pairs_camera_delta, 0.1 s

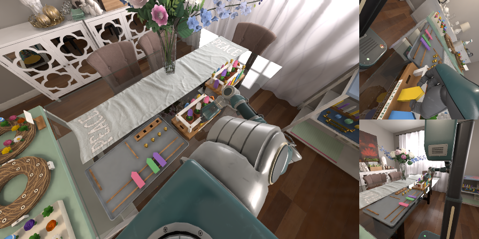R 154 -1 756, -21 32 93, -74 56 -36, 20, tips 15 23 124, 15 71 125, 6 45 62, -10 43 56, -22 42 51. Base. Head -46 60. Camera 754, 0 -49 -87

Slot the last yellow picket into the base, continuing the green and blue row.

position x=+0 y=+0 z=-1 rotation rx=-0.5 ry=+0.4 rz=-0.2 grip=+1 thumb thumb_x=+1 thumb_y=-1 thumb_z=+0 index index_x=+1 index_y=+1 index_z=+0 middle middle_x=+0 middle_y=+0 middle_z=+0 ring ring_x=+0 ring_y=+0 ring_z=+0 little little_x=+0 little_y=+0 little_z=+0 | base forward=+0 left=+0 turn_left=+0.0
